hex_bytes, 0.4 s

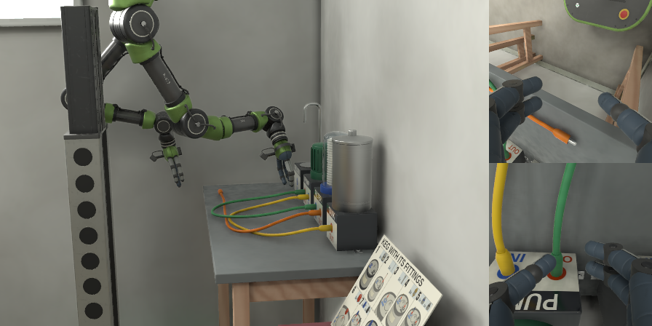R 151 569 2353, 19 98 5, -24 0 97, 30, tips 0 -24 145, 12 23 147, -12 23 146. L -269 603 2525, 27 86 -42, -11 46 88, 59, tips 0 38 145, 12 -37 147, -12 -38 146. Base. Camera 1519, 0 21 98, 100 2 0

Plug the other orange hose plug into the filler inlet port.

A02A73736760828479C1A80080080080080080080080080080080080080080080087A800800800800800800800800800800800800
